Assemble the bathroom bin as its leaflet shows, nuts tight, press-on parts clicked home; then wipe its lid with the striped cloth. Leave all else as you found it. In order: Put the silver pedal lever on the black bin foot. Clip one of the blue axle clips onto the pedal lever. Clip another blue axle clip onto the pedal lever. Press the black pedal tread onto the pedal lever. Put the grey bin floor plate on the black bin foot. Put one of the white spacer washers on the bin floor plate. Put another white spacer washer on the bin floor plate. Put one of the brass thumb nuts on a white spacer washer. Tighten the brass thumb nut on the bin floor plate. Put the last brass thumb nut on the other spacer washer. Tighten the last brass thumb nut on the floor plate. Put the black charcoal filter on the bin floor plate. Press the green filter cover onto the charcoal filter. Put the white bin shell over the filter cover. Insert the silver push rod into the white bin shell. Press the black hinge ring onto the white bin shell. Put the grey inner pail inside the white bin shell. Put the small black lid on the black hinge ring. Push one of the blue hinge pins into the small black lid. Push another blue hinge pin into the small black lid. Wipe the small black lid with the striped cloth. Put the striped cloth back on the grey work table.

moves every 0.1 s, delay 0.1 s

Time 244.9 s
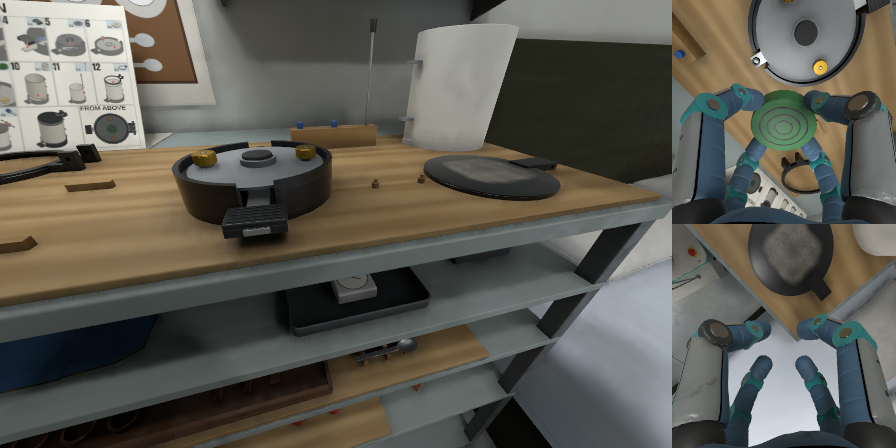C532 R566470315500598521594492535033t500477623i523500623m500523623r476500623e624446271 L465477335499600501550501413045t500529623i530500623m500470623r470500623e411444291 E500532

R500479499e500482500 L500478499e501481499
R500479499e500482500 L500478499e501480499
R500478499e500481500 L500478499e502480499
R500479499e500482500 L500480499e501481499
R500480499e500483500 L500480499e501482500
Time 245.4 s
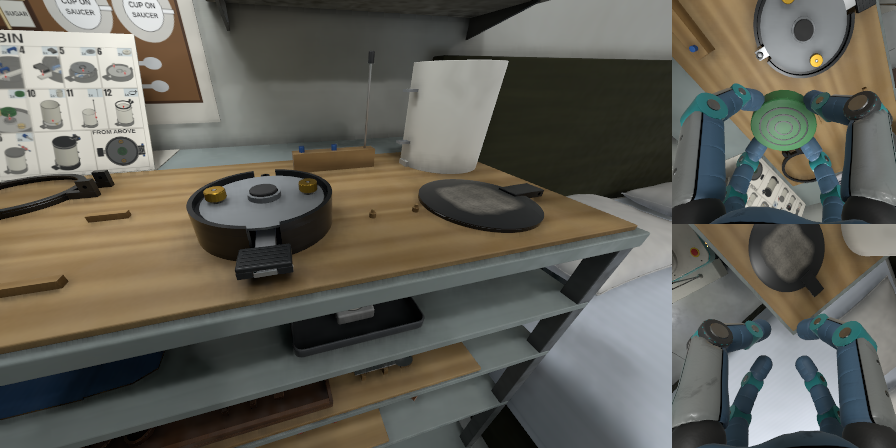C532 R566471315500598521593492535033t500477623i523500623m500523623r476500623e623448271 L465478335499600501550501413045t500529623i530500623m500470623r470500623e411445291 E500532

R500478500e500482500 L500479499e501482500
R500477500e499481500 L500478499e502481500
R499480499e500484500 L500479499e501482500
R499481498e500484501 L500480499e501482500
R500479499e500483501 L500479499e501481500
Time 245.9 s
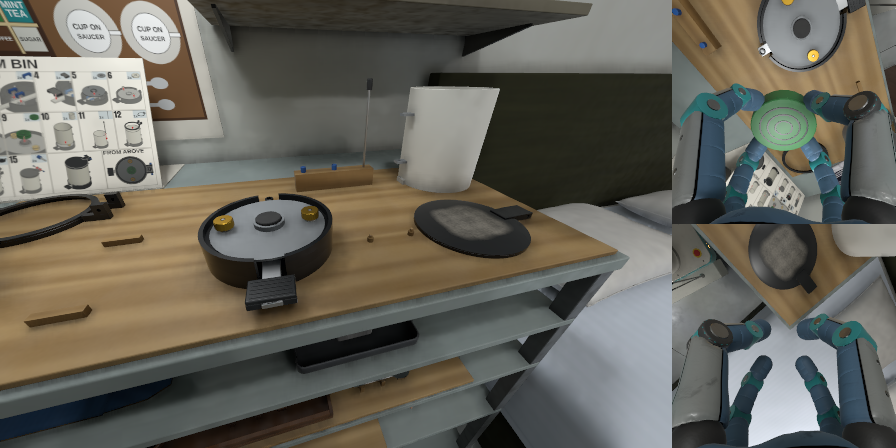C532 R566471315500598521594492535033t500477623i523500623m500523623r476500623e623449272 L465479335499600501550501413045t500529623i530500623m500470623r471500623e412446291 E500532

R500480499e500484501 L500480499e501482500
R500485499e501487500 L499485499e500485501
R500490499e501492501 L499491499e499491501
Re501498501 L500495499
hold
